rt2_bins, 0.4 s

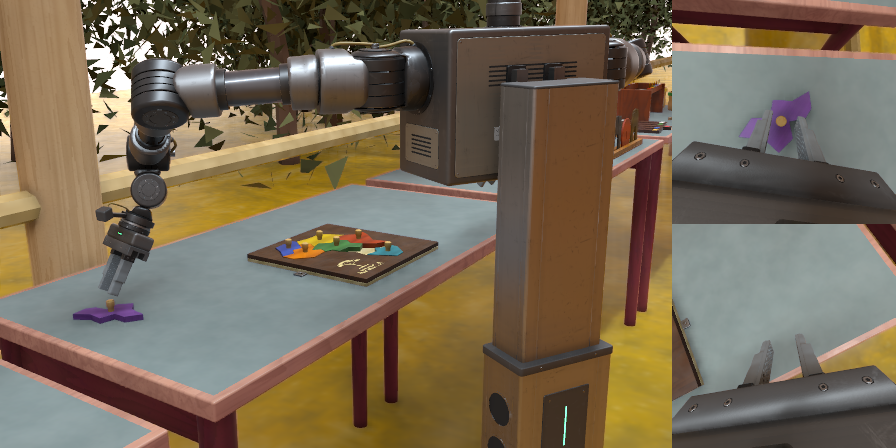R 528 -319 137, 52 12 -85, 24 -97 1, 32. L 346 721 64, -15 48 -86, 96 29 0, 32. Base. Camera -1115 872 558, 88 -39 -26, -41 -91 -2

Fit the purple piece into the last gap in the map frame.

0 128 128 128 128 128 128 180 128 128 109 128 128 128 180 128 128 128
